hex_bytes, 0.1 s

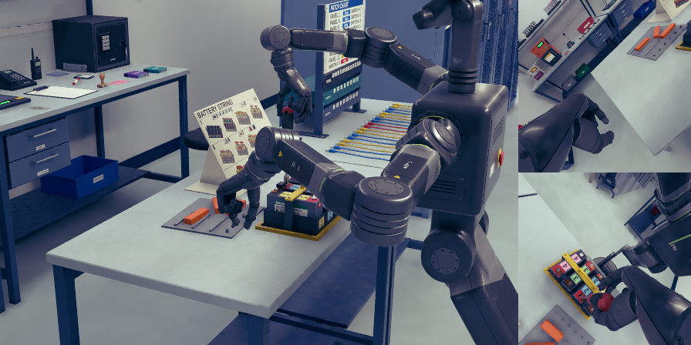R 87 484 1983, -30 95 6, 93 31 -19, 37, tips 15 21 124, 24 72 125, 6 73 125, -10 40 66, -21 39 60. L -37 592 1451, 0 100 0, 81 0 -58, 6, tips 16 -32 124, 16 -62 126, 6 -43 74, -10 -40 66, -22 -39 59. Base. Camera 792, 0 31 95, 100 0 0

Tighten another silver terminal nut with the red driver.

80080080080084C8E4DAF80081F8008007D38008007C8800800800800800800800800800800800800800EF7800800800800800800800800800800800800800800800800800800
